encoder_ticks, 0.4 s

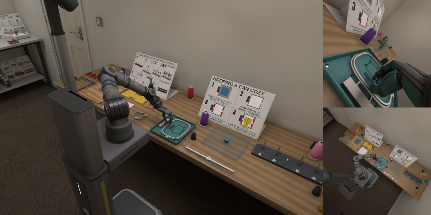R joints -65 73 -56 106 17 39 97, 452 -22 822, 0 -16 -99, 13 -98 16, 12, tips 13 27 104, 18 52 105, 3 52 106. Torso joints 591. Base. Camera -511 -708 1706, 66 51 -55, 62 -79 2
1313,2876,1415,3252,2236,2493,3147,12,13,27,104,18,52,105,3,52,106,591,0,0,2048

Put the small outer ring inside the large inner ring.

1301,2848,1394,3267,2225,2507,3135,12,13,27,104,18,52,105,3,52,106,591,0,0,2048
